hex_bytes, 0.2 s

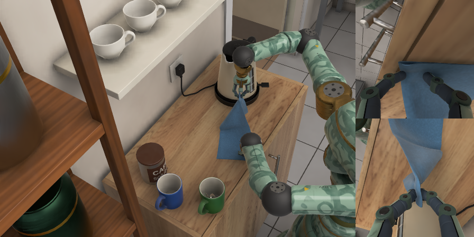R 145 976 989, 0 100 0, -99 0 11, 0, tips 0 -2 98, 0 7 99. L 163 1120 834, 7 91 40, -98 0 18, 18, tips 0 14 96, 0 -14 96. Camera 1130, -6 74 68, 100 8 0

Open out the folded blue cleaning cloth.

7FA8037FD800800800FFF8008008008008008007FC80580E800800800F8580079E7DC8008987C9
